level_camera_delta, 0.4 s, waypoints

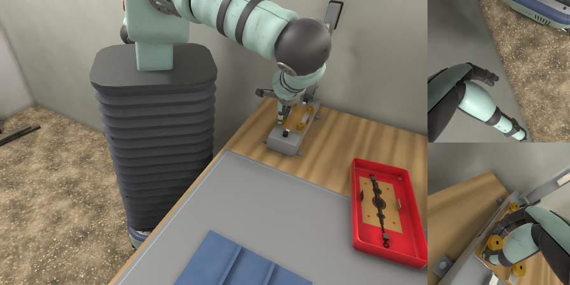R 244 530 771, -1 100 -1, 45 1 89, 27, tips 13 19 104, 20 59 106, 5 59 105. L -321 866 1252, -72 67 18, -69 -71 -13, 81, tips 13 10 103, 18 -89 104, 3 -89 105. Base. Camera 1366, 2 64 77, 100 -3 0

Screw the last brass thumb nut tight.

R504497500502416499501t500500500i500501500m500500500 L500500500 B500500500
